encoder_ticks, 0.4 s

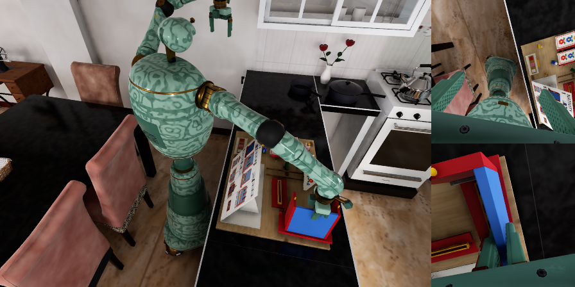R joints 60 110 -112 67 -69 59 -12, 47 -760 200, -1 -1 -100, -88 -47 1, 10. L joints 139 12 -108 68 -91 128 -172, 425 70 654, 4 0 -100, 0 -100 0, 110. Torso joints 565. Base. Camera -599 -796 1071, 55 49 -68, 66 -75 -1
2728,3299,773,2807,1258,2714,1911,10,3635,2188,822,2819,1008,3501,87,110,565,0,0,2048

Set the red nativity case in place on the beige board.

2739,3286,748,2792,1277,2710,1893,0,3635,2191,822,2822,1008,3500,87,110,565,0,0,2048
